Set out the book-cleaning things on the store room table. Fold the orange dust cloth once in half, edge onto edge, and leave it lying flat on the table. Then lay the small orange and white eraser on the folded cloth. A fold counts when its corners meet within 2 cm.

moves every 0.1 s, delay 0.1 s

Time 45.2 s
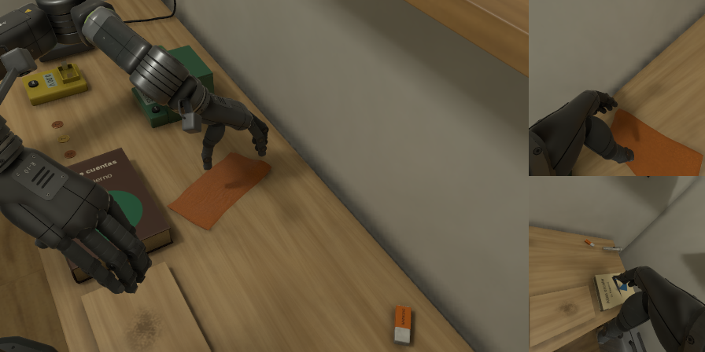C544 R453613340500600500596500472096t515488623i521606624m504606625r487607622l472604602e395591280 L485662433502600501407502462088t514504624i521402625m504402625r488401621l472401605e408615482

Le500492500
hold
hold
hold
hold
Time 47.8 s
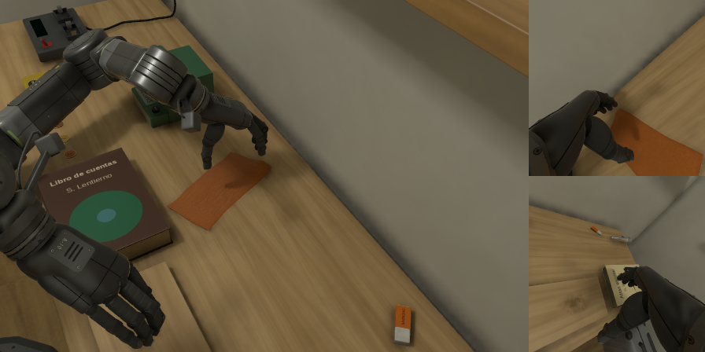C544 R453640340500600500596500472096t515488623i521606624m504606625r487607622l472604602e404618276 L485662433502600501407502462088t514504624i521402625m504402625r488401621l472401605e414641482

L499499499
R499501499
hold
L500499498
L505498490500502500500t501501500i500499500m500499500r500499500
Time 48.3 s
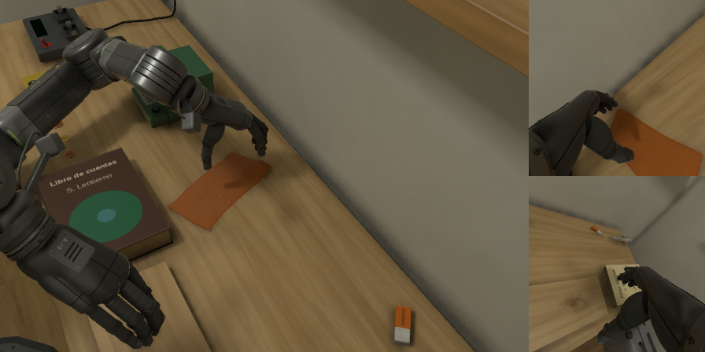C544 R453640340499600500596501472096t515488623i521606624m504606625r487607622l472604602e404618276 L485662433502600501407502462088t514504624i521402625m504402625r488401621l472401605e414641482

L512498480500506499500t501500500i500500501m500500501
L521498467501509498500t500502500i500498500m500498500r500498500l500499499
L528498458501511497500t500500501i500500501m499500500r500499500
L531498452500512497500t500503500i500498500m500497500r500497500l500497499
L531498451500513497500t500501500i500499500m500499500r500499500l499497499e528488468
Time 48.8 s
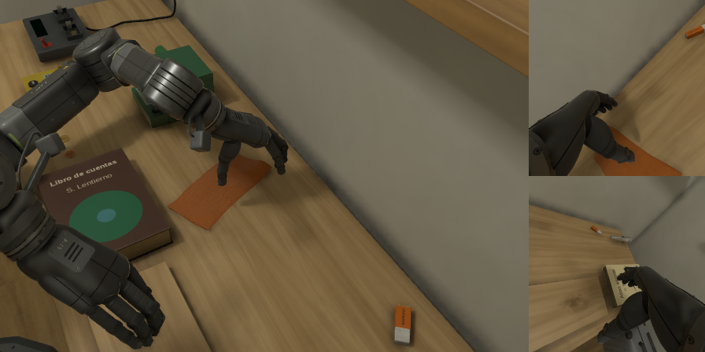C544 R453640340499600500596501472096t515488623i521606624m504606625r487607622l472604602e404618276 L495662419505600501403505475091t515506624i521400626m504401625r488400622l473403606e422637475

L531498451500513497500t500503500i500497500m500497500r500497500l499495498e525488468
L532498452500513497500i500499500r500499500l500498499
L532498452500513497500t500503500i500497500m500497500r500497500l500498499
L532499453500512496500t500501500i500499500r500499500
L533501452500512496500t500502499i500497499m500497500r500497500l500499499
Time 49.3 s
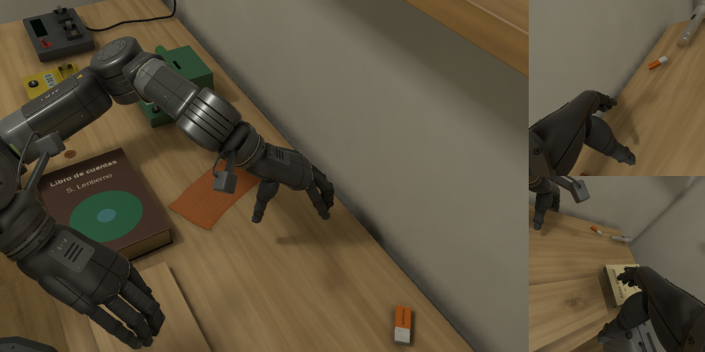C544 R453640340499600500596501472096t515488623i521606624m504606625r487607622l472604602e404618276 L512661394508600500400508497096t515510624i521397625m504397625r487396622l472397603e435632458

L534503453500511497500t500501500m500498500
L534507455500510497500r500498500l500498499e520503455
L535510457499509497500i500501500m500501500r500501500l499498499e517504454
L535512458499509497500t500501500i500499500m500499500r500499500l499497498e516509451
L535514459500508497500
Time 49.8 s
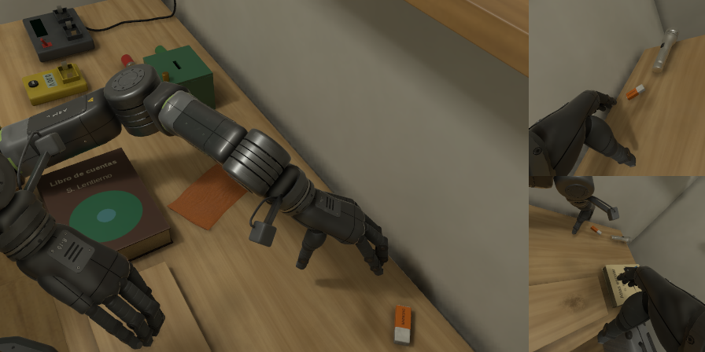C544 R453640340499600500596500472096t515488623i521606624m504606625r487607622l472604602e404618277 L530665371512599498402512515096t515511623i521396625m504395625r487395622l472397603e445633437

L530513466500506497500
L523509473499504498500
R498498500 L513504485
L504501494500501499500
hold
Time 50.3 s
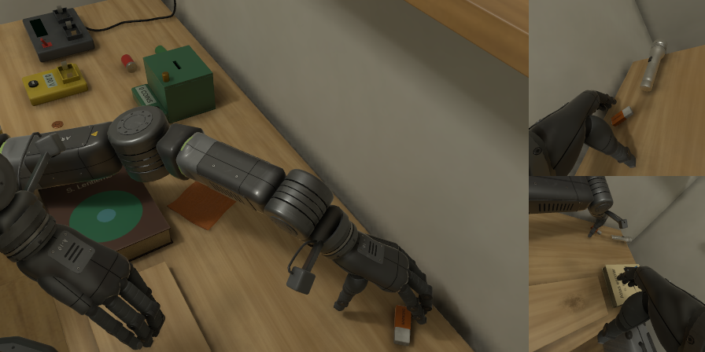C544 R453640340499600500596501472096t515488623i521606624m504606625r487607622l472604602e404618277 L542670358514599496404514523096t515512623i521394624m504394625r487393622l472396602e450638415

hold
hold
L500504500501500503500
L501509500501499506500
L502513500502499508500
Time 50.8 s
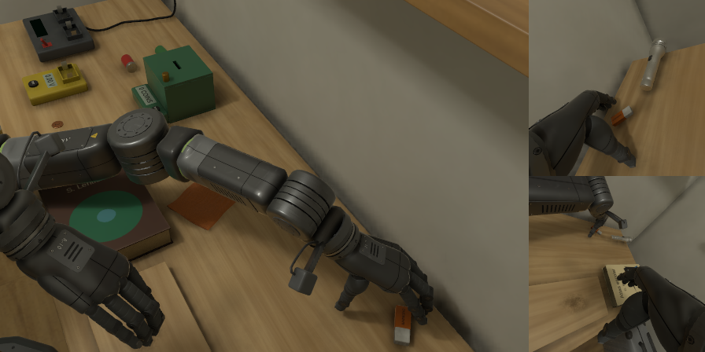C544 R453640340499600500596501472096t515488623i521606624m504606625r487607622l472604602e404618277 L542671358512599497404512523096t515512623i521394624m504394625r487393622l472396602e450639414

L501513500502499508500t500498501i500503501m500503500r500503500l500501501
L499508500501499505500l501503502
Lt500496501i500505501m500502500l500501501
L498499501500500500500i500504501m500501500r500503500l500503501
Lt500493502i500506501m500503500r500506500l500504502
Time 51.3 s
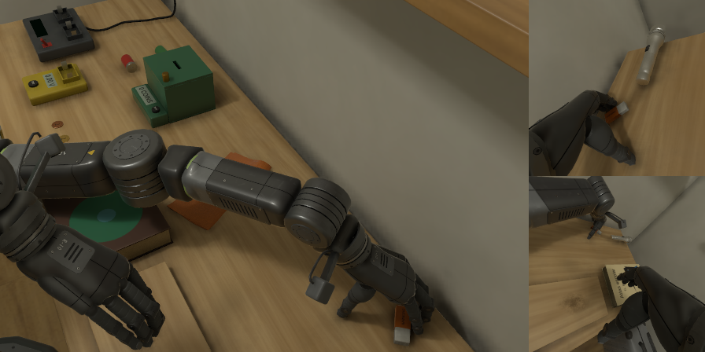C544 R453640340499600500596501472096t515488623i521606624m504606625r487607622l472604602e404618277 L543676358503600499403503522096t515509624i521399625m504396625r487396622l472398603e450641404

L497499499500500501500t500496500i500503500m500505500r500504500l500501501
Lr500503500
L497499500t500498500m501500500l500501501
Lt500492501i500504501m500502500
Lt500498500i500502500m500503500r500503500l500502501
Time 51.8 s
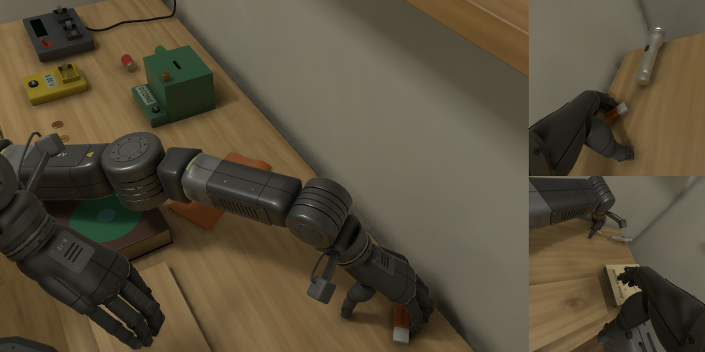C544 R453640340499600500596501472096t515488623i521606624m504606625r487607622l472604602e404618277 L543676358502600499403502522087t515503625i521402625m504400625r487401622l472401605e450641402

Li500501500m500501500l500502501
Lt500497500i500502500m500501500
Lt500501500i500499500r500501500
Lt500495500i500502500m500502500r500504500l501503501
Lt500501500i500500499r500502500l501502501
Lt500499500i500503500m500505500r500503500l500502501
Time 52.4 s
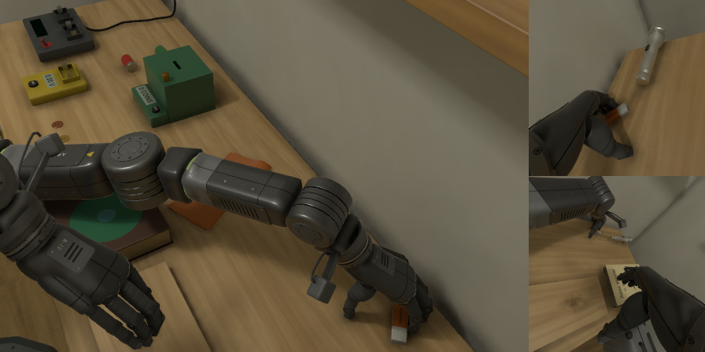C544 R453640340499600500596501472096t515488623i521606624m504606625r487607622l472604602e404618277 L543676358502600499403502522078t515498625i521406626m504403625r488406622l472405607e450641402

Lt500498500i500501500m500502500r500501500
Lt500501499i500502500
Lt501500500m500501500
Lt500495500i500505500m500503500r500503500l500503501
Lt500498500i500503500m500505500
Lt500497500i500502500m500501500
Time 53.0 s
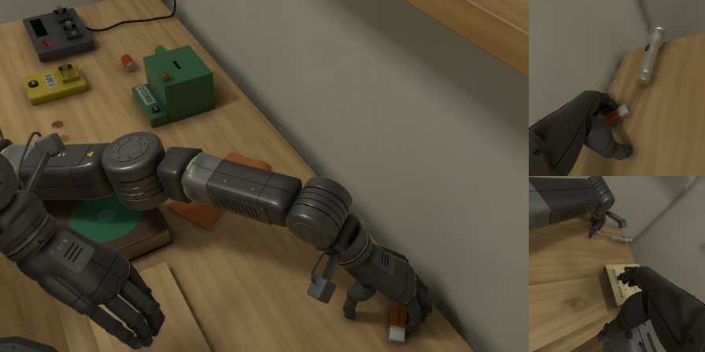C544 R453640340499600500596501472096t515488623i521606624m504606625r487607622l472604602e404618277 L543676358502600499403502522074t515497625i521409625m504407625r488408622l472407608e450641402

Lt500501500m500502500
Lt500498500i500502500r500503500l500502501
Lt500493500i500504500m500502500
Lt500498500i500502500m500503500
Lt500497500i500503500
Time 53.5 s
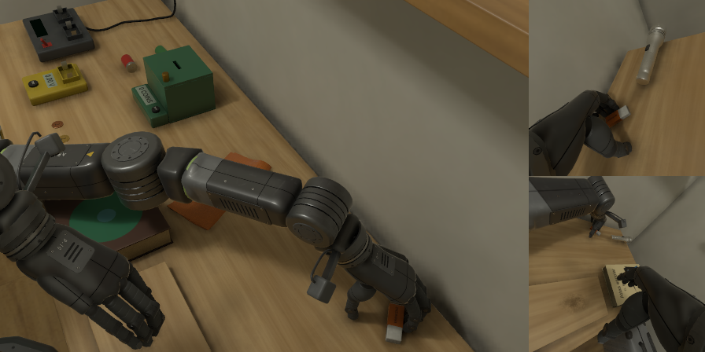C544 R453640340499600500596501472096t515488623i521606624m504606625r487607622l472604602e404618277 L543676358502600499403502522064t515491625i521414625m504411625r488412621l472410609e450641402

Lt500500499r500502500
Lt500501500i500501500r500503500l501503500
Lt500495500i500503500m500502500
Lt500499500i500501500l500500499
Lt500497500i500501500m500501500l500500499
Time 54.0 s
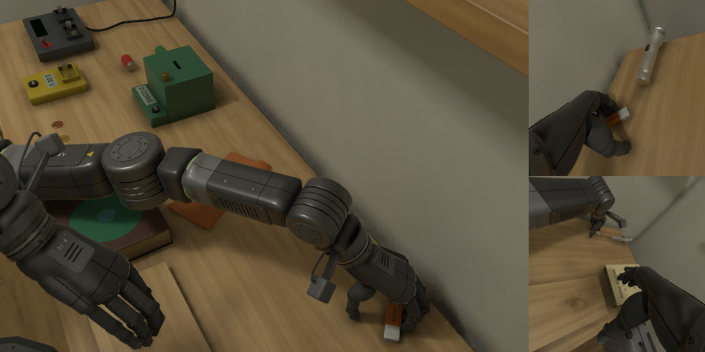C544 R453640340499600500596501472096t515488623i521606624m504606625r487607622l472604602e404618277 L543676358502600499403502522059t515489625i521416625m504414625r488415622l473414609e450641402

Lt500501500m500502500
Lt500498500i500503500m500503500r500503500l500504500
Lt500499500i500501500m500501500
Lt500493500i500504500m500501500r500503500
Lt499500500i500501500
Lt500495500i500503500m500503500r500504500l500503500
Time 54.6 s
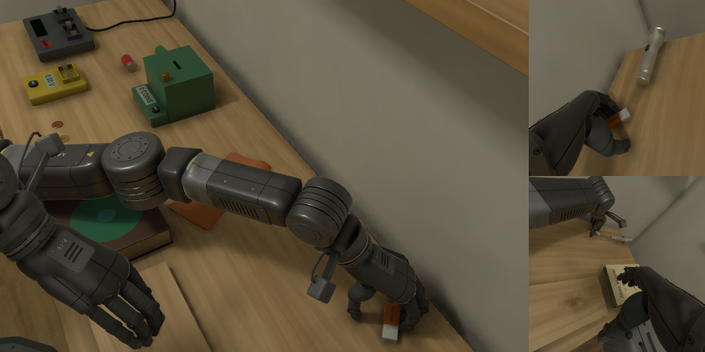C544 R453640340499600500596501472096t515488623i521606624m504606625r487607622l472604602e404618277 L543676358502600499403502522054t515487625i521418625m504416625r488418622l473417609e450641402

Lt500491499i500506500m500505500
Lt501486498i500508499m500506499
Lt500501500i500501500m500502500
Lt500501500i500501500m500501500r500503500l500503500
Lt499506501m500503500
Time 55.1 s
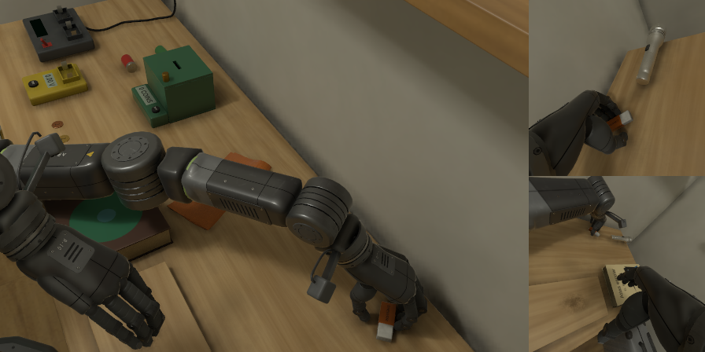C544 R453640340499600500596501472096t515488623i521606624m504606625r487607622l472604602e404618277 L543676358502600499403502522037t516476623i520426625m504422625r488422622l472419609e450641402

L497500500500500499500t500499500i500503500m500503500l500504500
Li500503500m500505500r500504500l500504500
Lt500496500i501505500m500505500r500505500l500506500
L498501500500500499500t500496500i501505500m500505500r500505500
Li500505500m500505500r500505500l500506500
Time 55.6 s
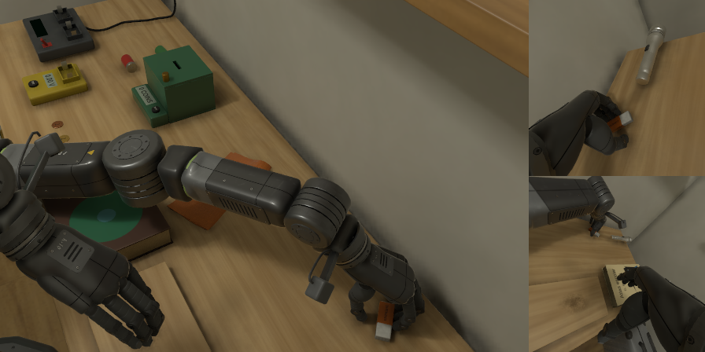C544 R453640340499600500596501472096t515488623i521606624m504606625r487607622l472604602e404618277 L543676358503600499403503522037t515479624i521428625m504426625r488427622l472425609e450641403

Lt500496500i500504500m500505500r500505500
Lt500496500m500504500
Lt500495500
Lt500498500i500501500m499500500
Lt501493498i500504499m500502499
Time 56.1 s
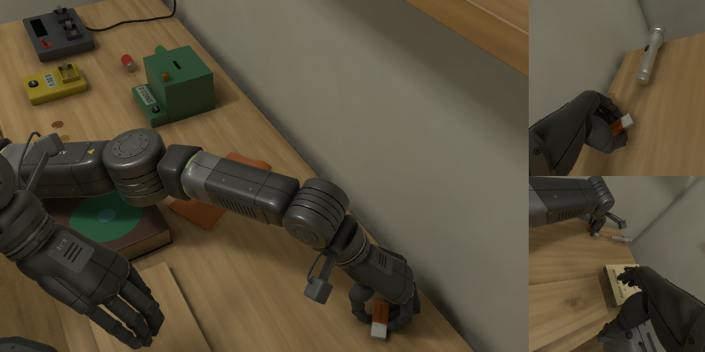C544 R453640340499600500596501472096t515488623i521606624m504606625r487607622l472604602e404618277 L542676358503600499403503522028t515477625i521434625m504433625r488433622l472431609e450641404

Lt501489498i500506499m500503499r500503500l500503500
Lt501486497i500507498m500504499
Lt501488498r500505500l500505500
Lt501489497i499506498m500503499r500505500l500505500
Li499507498r500502499
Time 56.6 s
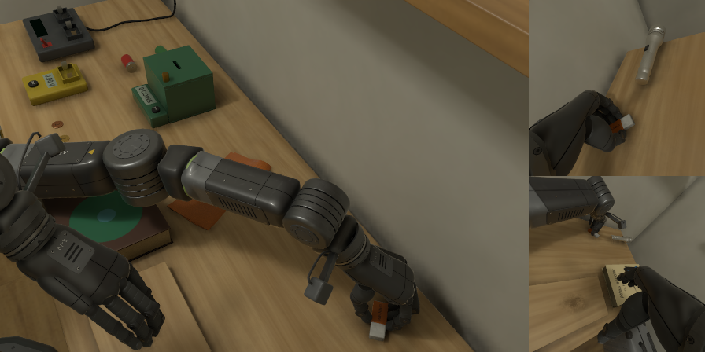C544 R453640340499600500596501472096t515488623i521606624m504606625r487607622l472604602e404618277 L542677358503600499403503522018t515470623i521437625m504436624r488436622l472434609e450641404

Lr500503499l500503500
hold
L497496502m500502500r500501500
L494488503r500501500
L490480505t500489497r500502499
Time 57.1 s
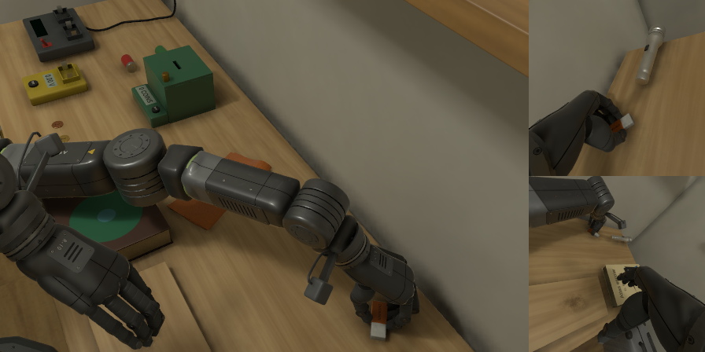C544 R453640340499600500596501472096t515488623i521606624m504606625r487607622l472604602e404618277 L542677358503600499403503522018t516470623i521437625m504437624r487437622l472439609e450641405

L486477508
L487483508
L492492505
hold
hold
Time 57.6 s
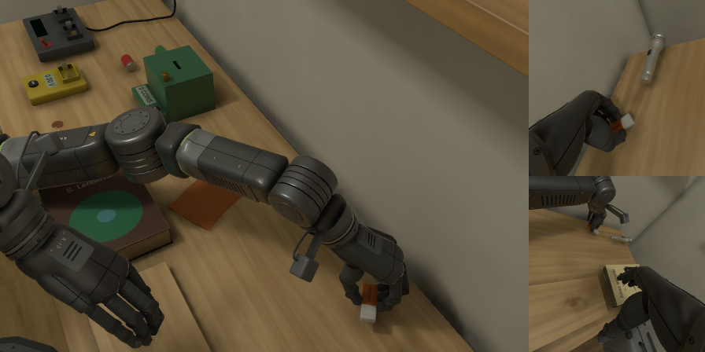C544 R453640340499600500596500472096t515488623i521606624m504606625r487607622l472604602e404618277 L538669361504600499403504522018t516470623i521437625m504437625r487438621l472439609e450637413

hold
hold
hold
L498498499t499489497i500508498m500503499r500501500
hold
hold
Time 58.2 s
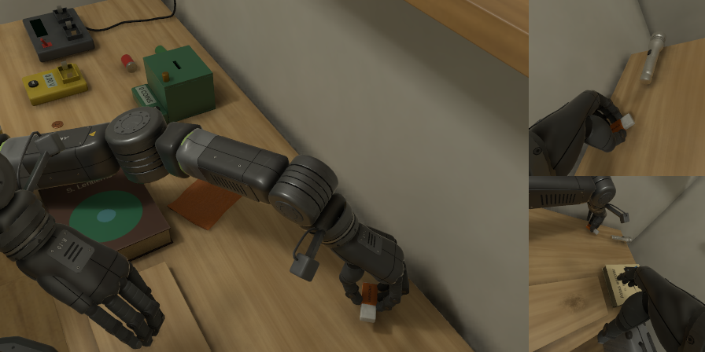C544 R453640340499600500596501472096t515488623i521606624m504606625r487607622l472604602e404618277 L538669361503600499403503522017t515470623i521438625m504437625r487437622l472439609e450637413

L498498500
hold
hold
L494492507
L488486515e498493521
L479484527500501500500e494489541
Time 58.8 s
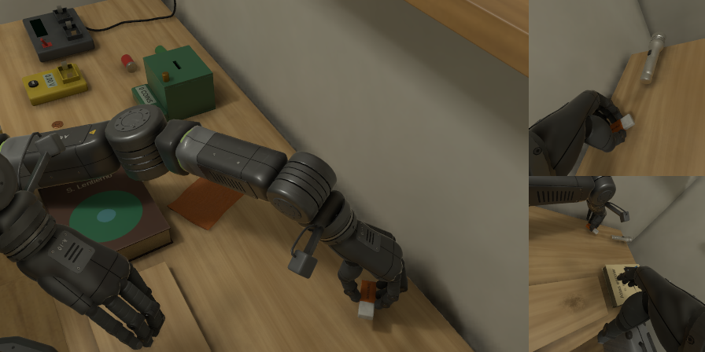C544 R453640340499600500596501472096t515488623i521606624m504606625r487607622l472604602e404618277 L537667362503600499403504522017t515470623i521438625m504437625r487437622l472439609e450637414

L471488535500502500500
L465493540500502500500
L462497541500503500500
L461499542500503501500
L460500542500503501500
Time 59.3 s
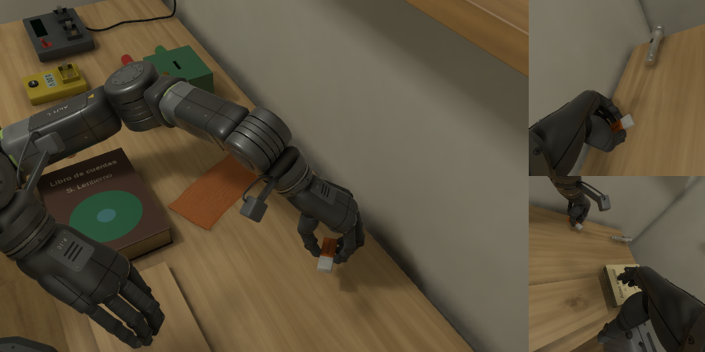C544 R453640340499600500596501472096t515488623i521606624m504606625r487607622l472604602e404618277 L522663381504600499404505526017t515470623i521438625m504437625r487437622l472439609e444634441

L460500541500503501500e474508550
L460499541500504500500e471507547
L460499542500504501500
L460499542500503501500
L460500542501503501500
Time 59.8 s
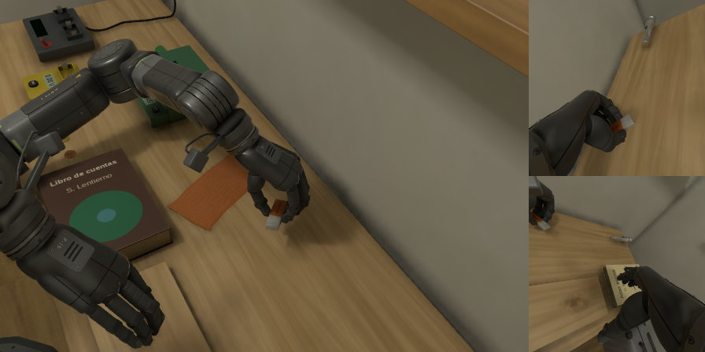C544 R453640340499600500596501472096t515488623i521606624m504606625r487607622l472604602e404618277 L502664402504600498405504531017t515470623i521438625m504437625r487437622l472439609e430638467

L461500542501504501500
L462499541500504500500
L461500541500503500500
L466507536500503501500t498489497r501502499
L472515529
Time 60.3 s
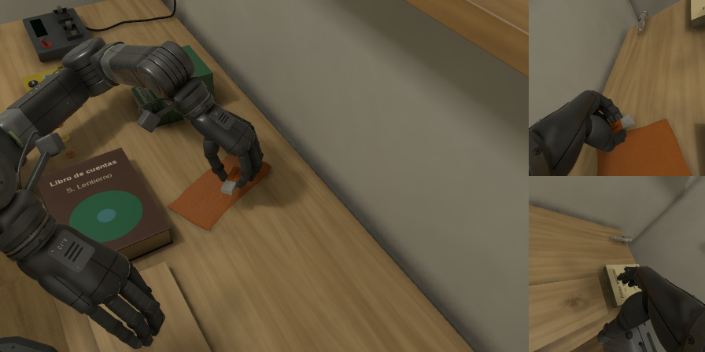C544 R453640340499600500596501472096t515488623i521606624m504606625r487607622l472604602e404618276 L483665423504600498407505536017t515470623i521438625m504437625r487437622l472439609e411647485

L484520517
L494521506
L499519500
L499514499
L498507499
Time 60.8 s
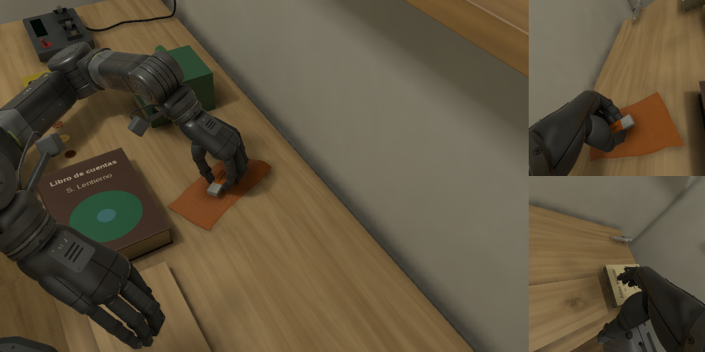C544 R453640340499600500596501472096t515488623i521606624m504606625r487607622l472604602e404618276 L478675429503600498407503538018t514470624i521438625m504437625r488437622l472439609e401653491

Lt500492498i500504499m500502499r500501500
Lt500497500i500502500m500501500
Lt500501500i500499500m500499500r500499500
Lt500502500i500499500m500499500l500498500
Lm500499500r500499500
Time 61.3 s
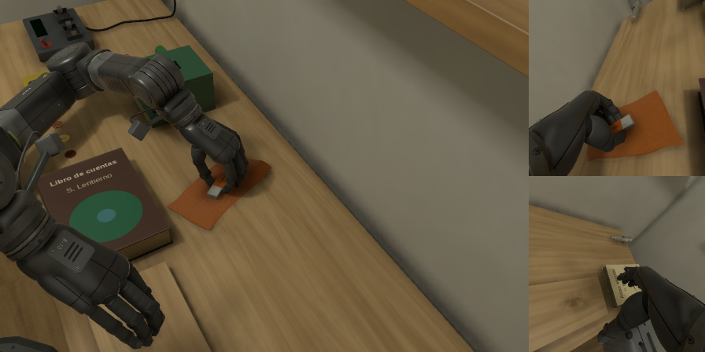C544 R453640340499600500596501472096t515488623i521606624m504606625r487607622l472604602e404618276 L478676429503600498407504537020t514471624i521437625m504436625r488436622l472439609e400654491

hold
Lt500503500i500498500m500498500r500498500l500497500
Lt500505500i500496500m500497500r500497500l500497500
hold
Lt500505501m500498500r500498500l500498500
Lt500505501
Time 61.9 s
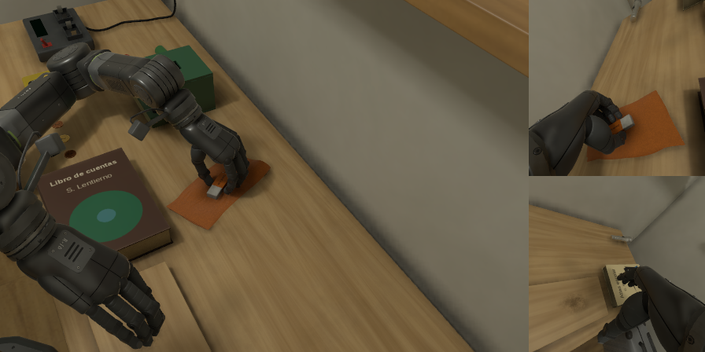C544 R453640340499600500596501472096t515488623i521606624m504606625r487607622l472604602e405618276 L478676429503600498407503537025t514474623i521433625m504433625r488433622l472435609e400654491

Lm500499500
hold
hold
L499491500t501506501i500498500m500498500r500496500l500494500
L499481500t502507501i500496500m500496500r500495500l500491500
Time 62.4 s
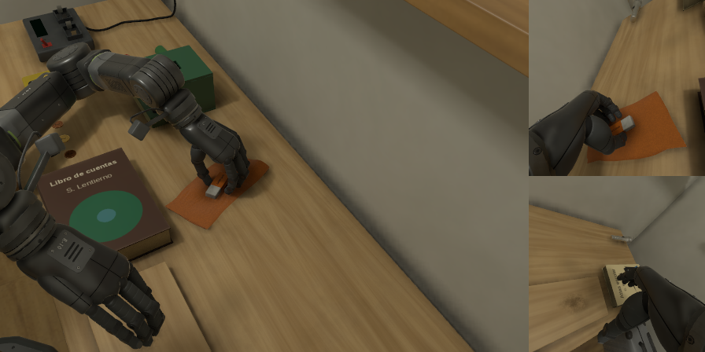C544 R453640340499600500596501472096t515488623i521606624m504606625r487607622l472604602e405618276 L478676429503600498407503537029t514476624i521432625m504432625r488432622l472434609e400654491

L499472499i500495500m500495500r500495500l501491500
L498469498t501500500i500496500
L496470498t500501500i500495500m500496500r500496500l500495500
L494472498l500497500
L493474498t500504500i500495500m500495500r500495500l500495500
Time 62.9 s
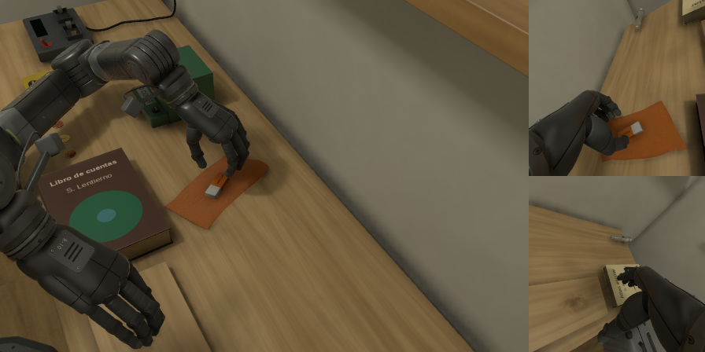C544 R453640340499600500596501472096t515488623i521606624m504606625r487607622l472604602e404618276 L477663429503600498407504537041t515482624i521426625m504425625r488425622l472422609e404651489

L492475498t500502500i500498500m500498500r500498500l500498500e504491496
L492476498t500505500i500495500m500495500r500495500l500496500e503490496
L491477497t500502500i500498500m500498500r500498500l500498500
L492479497t500505500i500495500m500495500r500495500l500495500
L493481497l500497500
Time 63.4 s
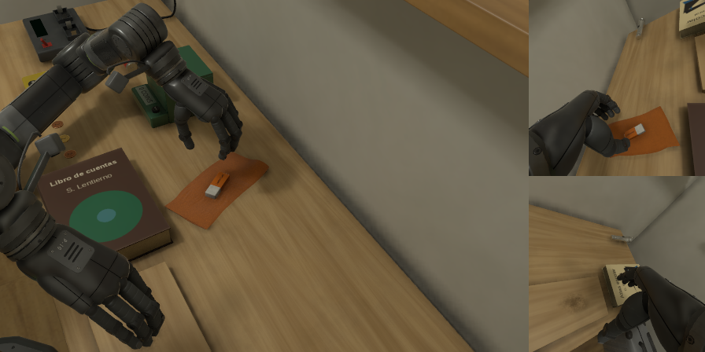C544 R453640340499600500596501472096t515488623i521606624m504606625r487607622l472604602e405618276 L473651428503600498407503537051t515486624i521420625m504420625r488420622l472418609e406647488

L495487499l500497500
hold
hold
L499499499
hold
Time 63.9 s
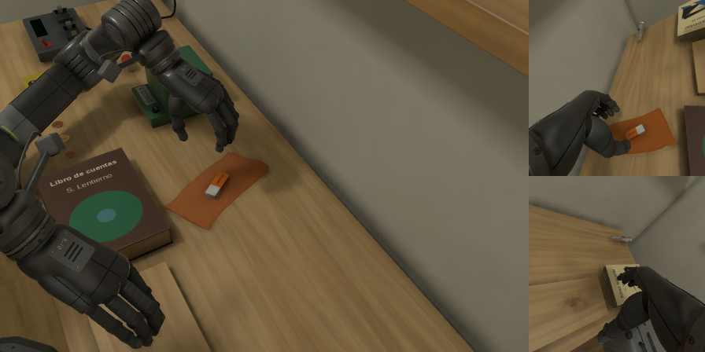C544 R453640340499600500596501472096t515488623i521606624m504606625r487607622l472604602e404618276 L472648428503600498407503537057t515489624i521417625m504417625r488417622l472414609e407645487

hold
hold
L499499499
hold
hold
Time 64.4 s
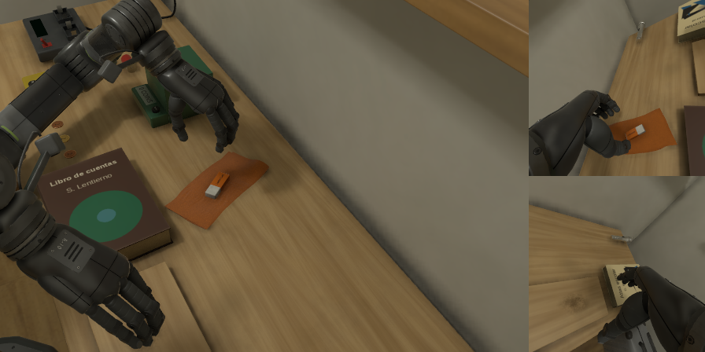C544 R453640340499600500596501472096t515488623i521606624m504606625r487607622l472604602e404618276 L472648428503600498407503537057t515489624i521417625m504417625r488417622l472414609e407645487

done
